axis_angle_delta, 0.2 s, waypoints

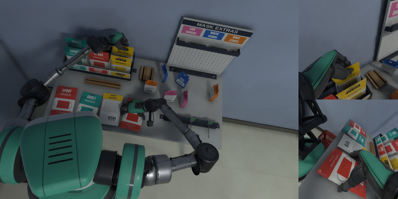R 381 -184 811, -3 2 -100, 8 100 2, 96, tips 15 -14 122, 21 108 123, 5 110 122, -13 107 121, -28 102 104. L 670 -86 1011, 9 -47 -88, -98 14 -17, 0, tips 16 -41 124, 22 -54 125, 3 -51 125, -12 -48 121, -28 -49 109. Base. Camera -65 -170 2043, 41 -7 -91, 12 -98 13

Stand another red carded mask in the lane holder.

right position: -0.1 -0.1 -0.9; rotation: -0.81 0.59 0.06 0.9; gripper: 9.2; thumb: 0.0 2.3 0.4; index: 0.0 -1.2 0.4; middle: -0.1 -0.7 0.2; ring: 0.1 -0.4 0.1; little: 0.0 0.0 0.0
left position: 0.1 0.1 -1.5; rotation: -0.44 0.69 0.58 0.1; thumb: -0.1 -1.9 -0.8; index: -0.2 1.3 -0.6; middle: 0.1 0.3 -0.1; ring: 0.0 0.2 -0.1
base: 0.0 0.0 0.0
